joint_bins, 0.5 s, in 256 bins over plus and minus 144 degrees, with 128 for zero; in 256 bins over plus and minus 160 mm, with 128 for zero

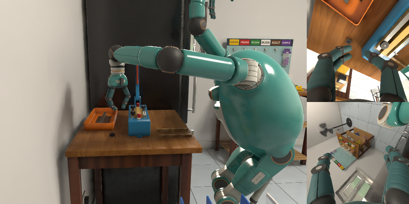R joints 160 -4 41 79 2 115 26, 120 -243 624, -49 -50 -71, 70 26 -66, 126, tips 0 -75 146, 12 74 147, -12 74 147. L joints 115 59 -78 75 -81 93 -95, 605 212 133, -1 1 -100, -73 -69 0, 29, tips 0 24 145, 12 -22 146, -12 -23 146. Torso joints 394. Base. Camera 307 1211 381, 13 -97 -21, -99 -14 1

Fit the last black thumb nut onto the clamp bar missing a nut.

128 128 128 128 128 128 128 255 128 128 128 128 128 128 128 128 128 126 127 123 122 129 123 175 58 128 128 128 128 128 128 128 128 128 129 128 128 128
